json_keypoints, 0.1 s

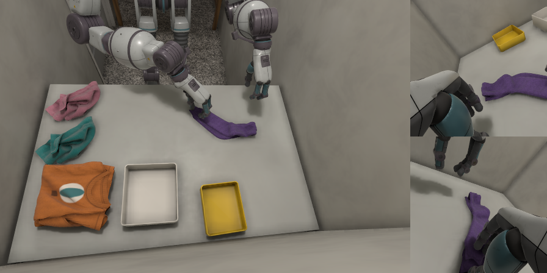R 540 100 35, 8 6 -100, 70 70 10, 34, tips 21 31 153, 30 85 155, 6 85 155. L 510 320 113, 0 0 -100, -98 -21 0, 42, tips 21 -27 153, 30 -89 155, 6 -89 155. Base. Camera 1018 -44 822, -40 18 -90, 15 98 13
{"right": {"points": [530.7, 92.8, 154.7, 521.0, 81.3, 32.7, 558.7, 119.0, 37.9], "thumb": [21.1, 31.1, 153.4], "index": [29.6, 85.2, 154.9], "middle": [5.8, 85.0, 154.9]}, "left": {"points": [510.2, 320.1, 233.4, 480.0, 313.7, 113.4, 540.2, 326.4, 113.3], "thumb": [21.2, -27.1, 153.3], "index": [29.8, -89.0, 154.9], "middle": [5.8, -89.1, 154.8]}, "base": [0.0, 0.0, 0.000]}

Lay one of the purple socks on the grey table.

{"right": {"points": [530.7, 92.8, 148.7, 521.0, 81.3, 26.7, 558.7, 119.0, 31.9], "thumb": [21.1, 31.0, 153.6], "index": [29.5, 84.6, 155.1], "middle": [5.8, 84.2, 154.5]}, "left": {"points": [510.2, 320.0, 233.3, 479.9, 313.7, 113.3, 540.2, 326.4, 113.2], "thumb": [21.2, -27.2, 153.2]}, "base": [0.2, 0.0, 0.000]}
